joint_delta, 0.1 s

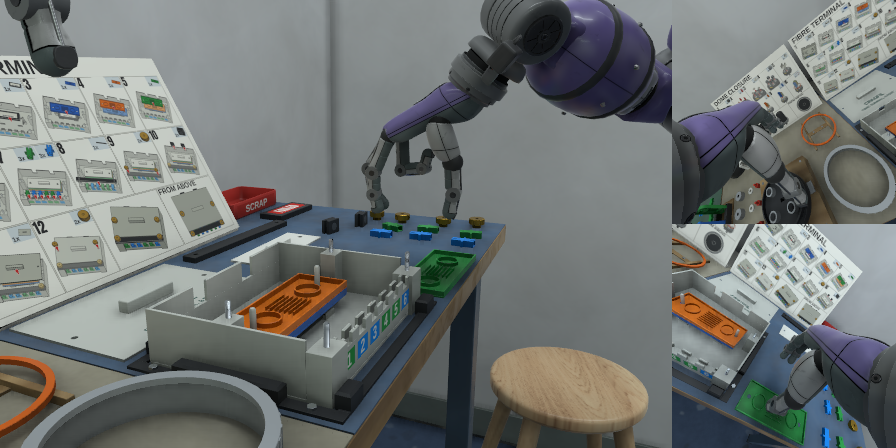R joints 20 33 -41 132 0 -88 51, 353 -110 98, 1 0 -100, 100 -1 1, 67, tips 15 6 125, 24 88 126, 7 88 125, -10 41 66. L joints 64 91 -57 125 62 -54 43, 412 353 256, 0 0 -100, -100 0 0, 96, tips 15 12 123, 21 -106 124, 4 -106 125, -13 -107 122. Torso joints 510. Base. Camera 153 520 245, 41 -87 -25, -90 -43 -1

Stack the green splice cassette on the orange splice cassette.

R425573533491503601523500t500501500i500499500m500500500r500500500 L500499500499500499499500 B500500500
